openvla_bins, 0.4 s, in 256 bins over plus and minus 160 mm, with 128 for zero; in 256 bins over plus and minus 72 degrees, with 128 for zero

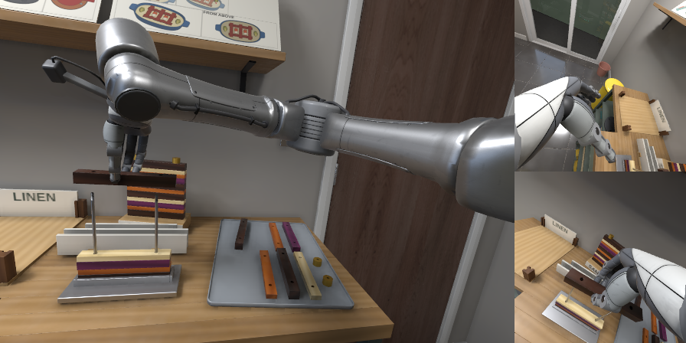R -272 2 478, -24 95 21, -26 -27 93, 19, tips 16 33 134, 25 68 136, 7 68 135, -12 68 131. L -371 -52 155, -18 39 90, 89 -33 32, 104, tips 9 10 133, 25 -112 135, 7 -113 135, -11 -113 131. Base. Camera 386, 9 -97 -21

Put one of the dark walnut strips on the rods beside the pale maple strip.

121 134 132 127 131 129 9 127 127 129 128 129 129 128 128 128 128 128 128 129 128 128 128 128 128 255 128 128 128 128 128 128 128 128 128 128 128 128 128 128 128
